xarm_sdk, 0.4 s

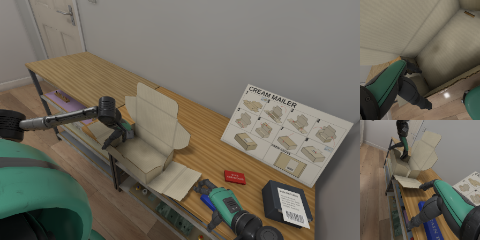R 390 -315 830, 9 35 -93, 59 74 34, 96, tips 16 -13 123, 24 103 125, 6 106 125, -9 40 66, -21 39 59. L 415 102 807, -26 27 -93, -97 -2 26, 93, tips 14 12 122, 20 -86 129, 7 -106 124, -16 -101 121, -28 -99 105. Base. Camera 103 -330 1354, 70 36 -62, 55 -82 14
right.set_servo_cartesian([390.3, -315.3, 830.1, 160.2, -7.7, 144.3])
right.set_gripper_position(850)
right.move_thumb(15.6, -12.6, 122.9)
right.move_index(23.7, 102.6, 125.3)
right.move_middle(6.1, 106.0, 125.1)
right.move_ring(-9.5, 40.5, 66.0)
right.move_little(-21.2, 39.1, 59.3)
left.set_servo_cartesian([414.6, 102.3, 807.0, 164.3, 15.7, -92.9])
left.set_gripper_position(825)
left.move_thumb(13.6, 12.3, 122.3)
left.move_index(20.4, -85.7, 128.9)
left.move_middle(7.4, -105.9, 124.2)
left.move_ring(-16.2, -101.0, 121.1)
left.move_little(-28.2, -99.1, 105.1)
base.move(0.0, 0.0, 0.0)

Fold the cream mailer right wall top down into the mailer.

right.set_servo_cartesian([391.2, -304.3, 786.0, 158.2, -10.9, 138.8])
right.move_thumb(15.5, -12.0, 123.0)
right.move_index(24.0, 106.0, 124.0)
right.move_middle(6.2, 106.2, 125.1)
right.move_ring(-9.5, 40.6, 66.0)
right.move_little(-21.0, 39.1, 59.2)
left.set_servo_cartesian([414.6, 102.6, 805.9, 163.9, 15.9, -93.1])
left.set_gripper_position(820)
left.move_thumb(13.6, 12.0, 122.4)
left.move_index(20.4, -86.0, 128.9)
left.move_middle(5.7, -104.5, 124.5)
left.move_ring(-14.7, -100.8, 121.2)
left.move_little(-27.9, -99.4, 105.4)
base.move(0.0, -0.1, 0.0)
